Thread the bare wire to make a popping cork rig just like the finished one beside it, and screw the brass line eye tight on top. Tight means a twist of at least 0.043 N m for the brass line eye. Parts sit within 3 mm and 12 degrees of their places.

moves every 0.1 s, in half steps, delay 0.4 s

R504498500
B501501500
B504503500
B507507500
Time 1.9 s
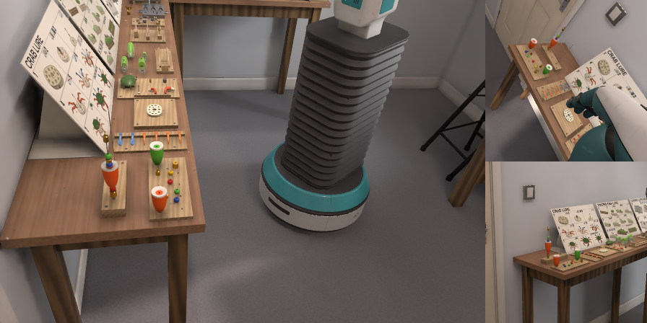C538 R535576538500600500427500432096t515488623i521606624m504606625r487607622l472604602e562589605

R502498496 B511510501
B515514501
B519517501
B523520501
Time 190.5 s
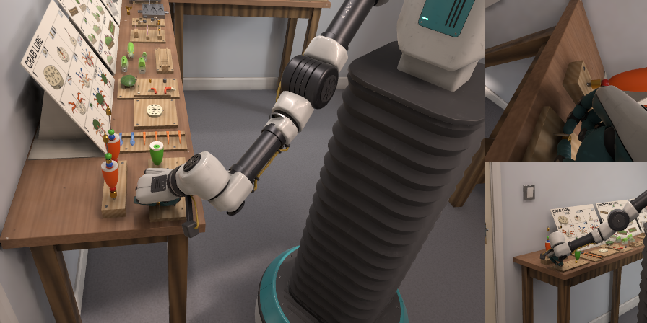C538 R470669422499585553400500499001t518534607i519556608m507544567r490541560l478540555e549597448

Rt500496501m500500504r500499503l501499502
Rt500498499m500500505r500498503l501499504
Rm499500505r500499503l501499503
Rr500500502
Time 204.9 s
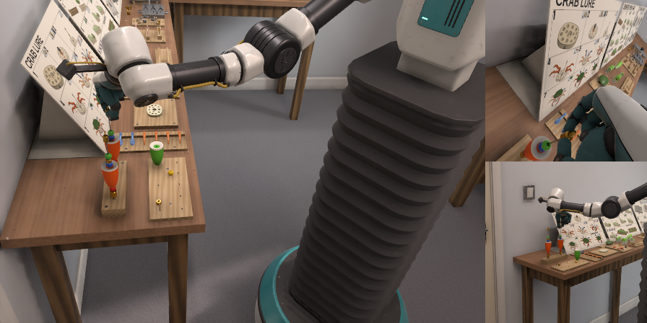C538 R442626445499600501444499583000t519536606i519557608m507545563r490542557l478541551e529587460

R502498500500476500500
R502498500500474500500
R502498500500474500500
R504496500500476500500
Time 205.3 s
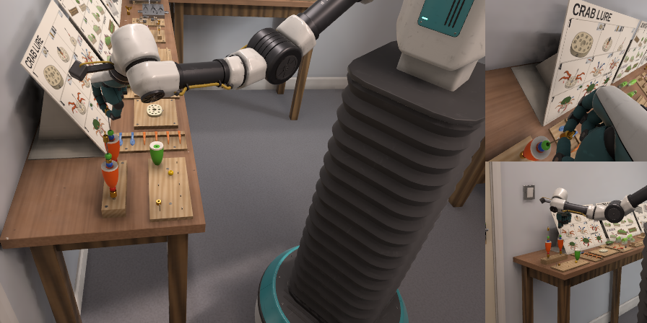C538 R441626445499600501431499572000t520536606i519557608m507545563r490542556l478541551e530592463

R504496500500484500500
hold
hold
R502496498
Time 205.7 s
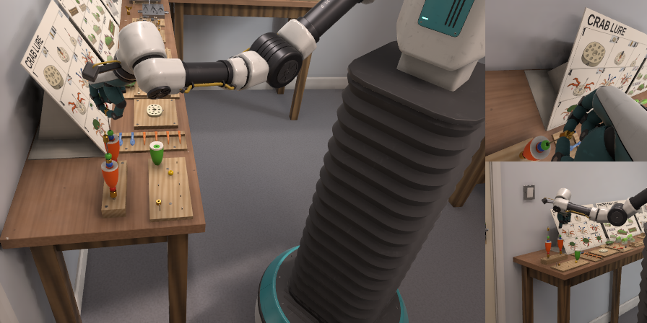C538 R441626445499600501420499560000t521536606i519556608m507545563r490542556l478541551e532596467

Rt498518489i504481488r500501499l500501500
hold
R502498500498496500500
R504498500500488500500
R502498502500482500500
R502498500500478500500
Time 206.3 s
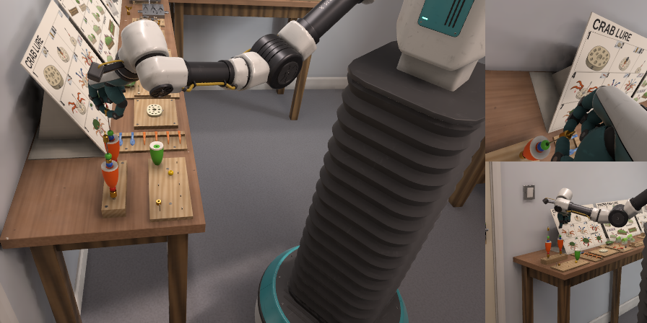C538 R441626445499600501418499557000t521535606i519556608m507545563r490543556l478542551e532596467

R500496500500478500500
R502496500500478500500
R502496500500480500500
R502498500498480500500
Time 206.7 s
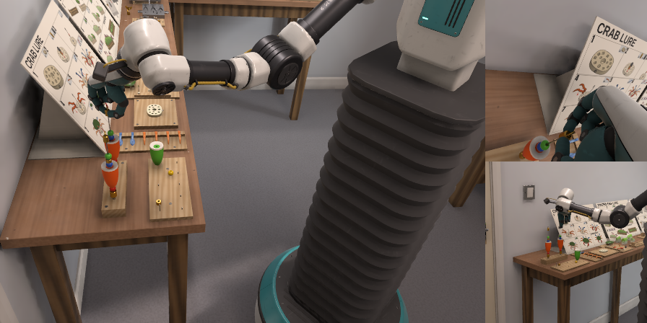C538 R441626445499600501413499549000t521535606i519556608m507545563r490543556l478542551e533598470

R502498500498484500500
hold
hold
Rt500514491i503485489
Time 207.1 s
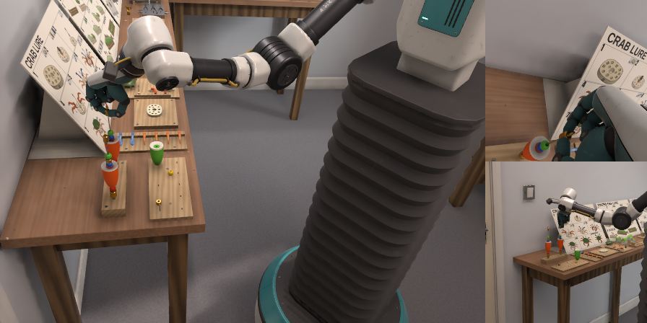C538 R441626445499600501407499536000t519535606i519556608m507545563r490543556l478542551e533600473

Rt499509494i502489492m500501499l500500499
R504498500500492498500i502489493
R502496500500456498500t500507496i499492495
R500496500502414500500t502506497i496495497
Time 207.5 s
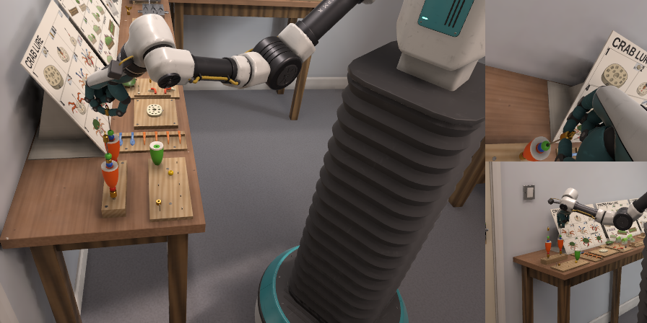C538 R441626445499600500405499533000t517536606i519556608m507545563r490543556l478542551e533600474

R500496502500388500500m500500501l501500501
R500496500500382500500t503506497i501492496
R500496498500384500500
R502496496500390500500t502507497
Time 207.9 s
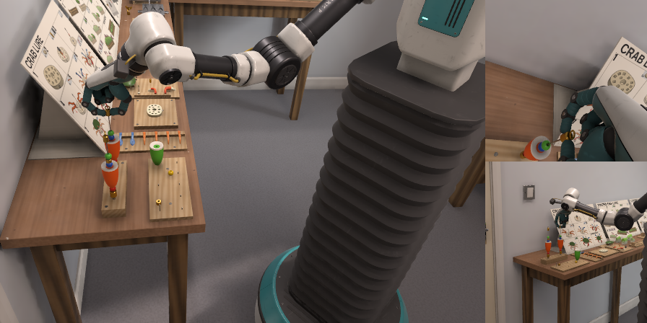C538 R441627445499600501400499496001t515535606i519556608m507546562r490543555l478542550e533602481

R502496496498394500500
R502496498498398498500t501506497
R502496498498408498500
R502496498498424500500i501493496
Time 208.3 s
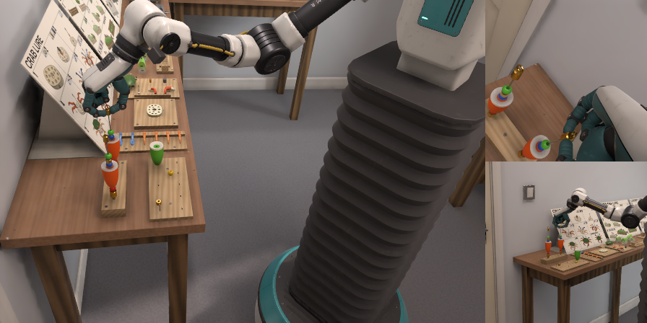C538 R440626445499600502430500428001t517535606i519556608m507546563r490543555l478542551e527598495

R502496498498438500500
R504496498500444500500
R506496498500450500500t500504499i501495498
R506496498500468500500t500502500i501497499m500499501r500500501
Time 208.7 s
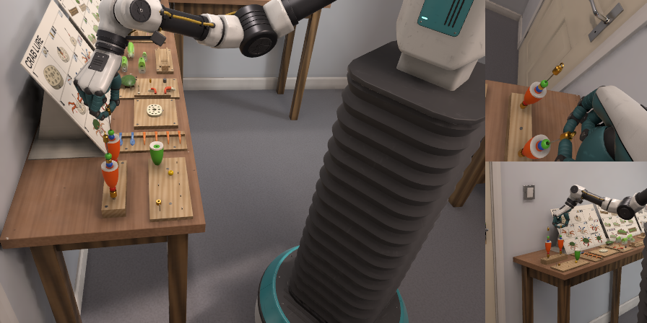C538 R440627444499600500481500402001t517535606i519556608m507546563r490543555l478542551e519587493

Rt500502499m500499502r500499502l500499501
Rl500499502
hold
Ri500496498
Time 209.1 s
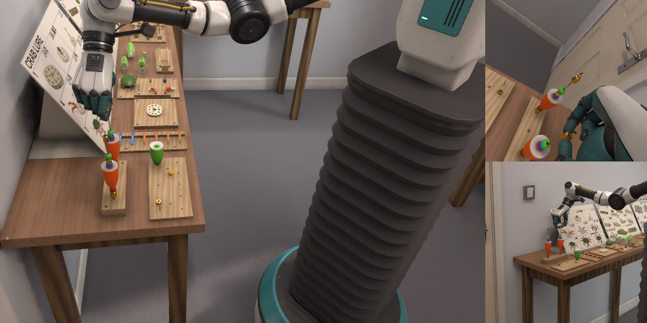C538 R440626444500600499508500400001t517534606i519556608m507545563r490543556l478542551e513576484

Rt500501499i500498499
R504496498500504500500t500499500i500501500l500500499
R504496500500518500500t500497500i500502500
R504496502500538500500t500495502i500504500
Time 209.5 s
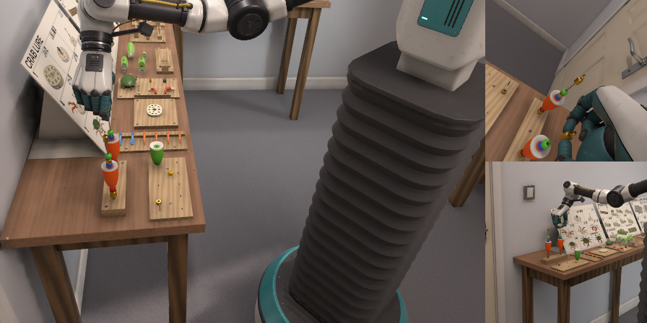C538 R440627444500600500509500400001t517534606i519556608m507545565r490542558l478541553e513575483

R506496504500552502500t500493502i499508500m500499503r500500502l500500501
R508494502500558502500t500497500m500499505r500500503l501499504
R508496500500568500500t500500499i499504500m500500506r500499504l501499503
R506496500498582500500m500500506r500500504l501498504
R506498500498594500500l501499503
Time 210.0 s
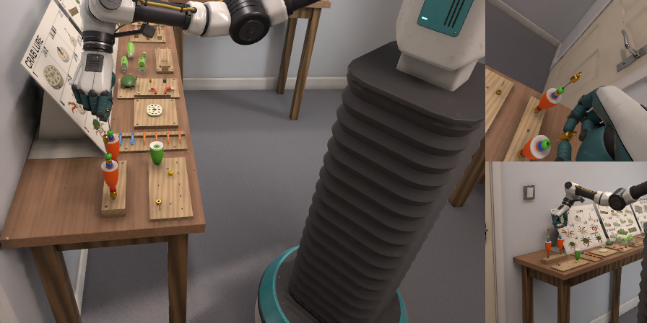C538 R440627444500600500492500400007t517531607i519559608m507545565r490542558l478541552e517584490

R506496500498602500500m500500503r500500502l501499503
R506496500500608500500r500500502l500500502
R506496500500614502500l500500502
R506496500502616500500r500499501
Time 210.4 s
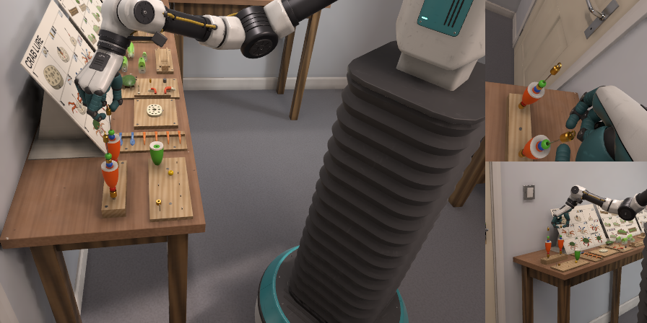C538 R440626444499600500446500416011t517529606i518565608m507544572r490542562l479539556e525596497

R506496500502618500500r500499501
R504494500502618500500
R506496500502618500500r500499501
R506496500502614500500
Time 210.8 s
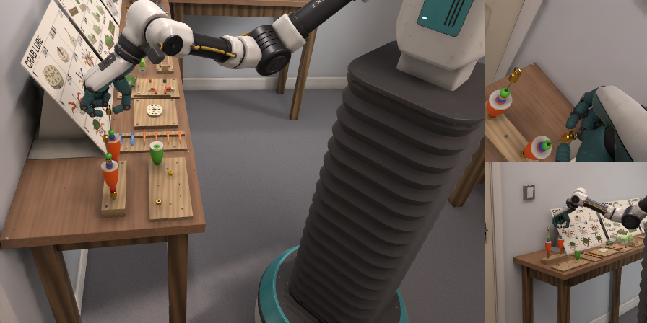C538 R441626445499600500402499483010t517529606i518565608m507544574r490542565l479539559e532603487

R506496498502600500500
R506494498502586500500
R506494498500574498500
R506496498500548500500
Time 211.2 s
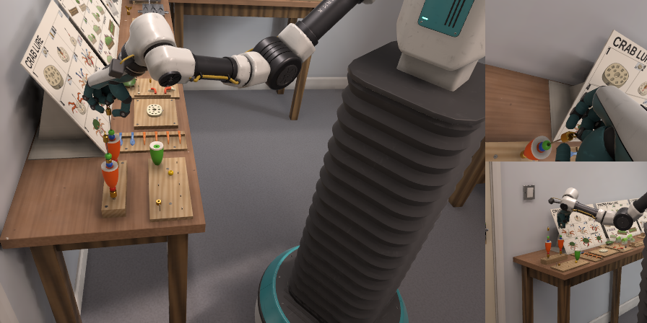C538 R442626445499600500413500550010t517529606i518565608m507544574r490540566l479539560e532597468

R506496500
R506496502
hold
hold
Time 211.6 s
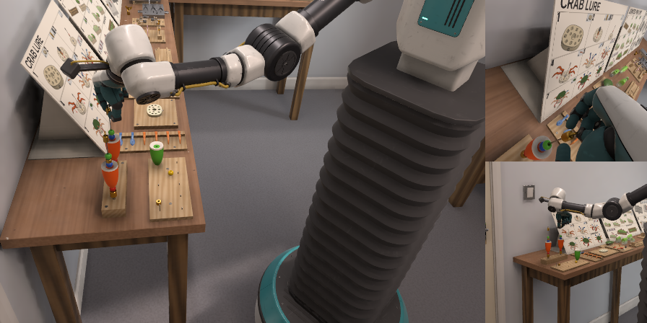C538 R442626445500600500453500588010t517529606i518565608m507544574r490540566l479539560e527583457

Rt501505500i501495500
hold
Rt500504500i500495500
Ri501495500
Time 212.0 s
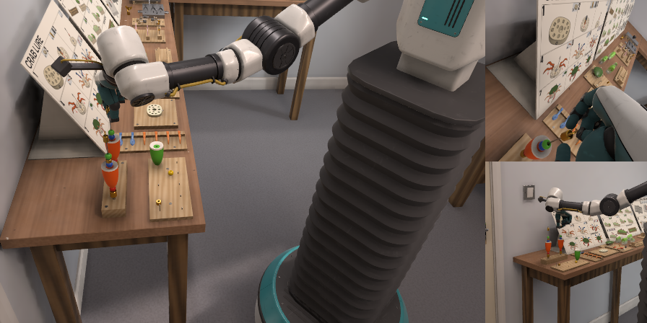C538 R442626445499600500457499590010t517529606i518565608m507544574r490540566l479539560e527583457

Ri501495500
Rt500497500i501494500
R504496500500484500500t501499499i500499498
R502496500500456500500t501504497i500498497m500500498r500500498l500500498
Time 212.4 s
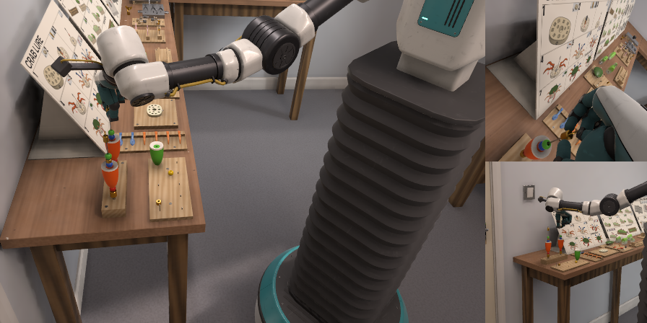C538 R442626445499600500457499590003t518534606i518560608m507544574r490540566l479539560e527583457

R502498502502434500500t501508496i501496496m500500497r500500497l501500497
R502496504500416500500
R502496504500400500500t500506498i501494498m500500497r500500497l501501497
R502496502500388500500m500500497r500500497
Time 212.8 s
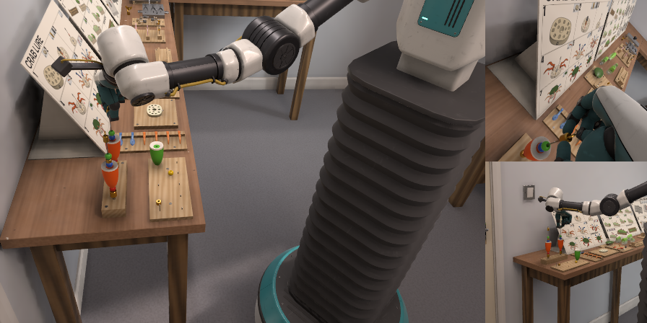C538 R442626445500600500451500587003t518532606i519556608m507544574r490540566l479539560e528587460

R502498500500382500500m500500497l500500498
R502498498500380500500t500506497i501493497m500500497r500500497l500500498
R500498498500382500500
R500498498500384500500m500500497r500501497l500501498
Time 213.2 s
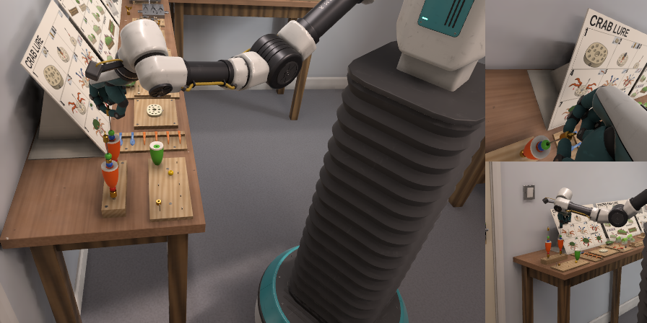C538 R442626446500600501410499544000t518535605i519556607m507544570r490540562l479540556e533600474

R502498498498388498500
R502498498498394498500m500500497l500501498
R502498498498398498500r499501499
R502498498498402498500
